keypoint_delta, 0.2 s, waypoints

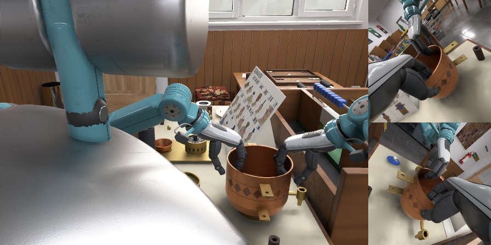R 252 394 579, -12 99 8, -82 -14 56, 17, tips 15 30 124, 24 61 125, 6 62 125. L 108 395 615, 13 99 2, -99 13 -10, 17, tips 15 -30 124, 24 -63 125, 6 -62 125. Base. Camera 529, 0 40 92, 100 1 0

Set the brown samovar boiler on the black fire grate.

R500500500495499504505501496t500503500i500495500m500496500 L500500500507499501493501499t500497500i500504500m500505500
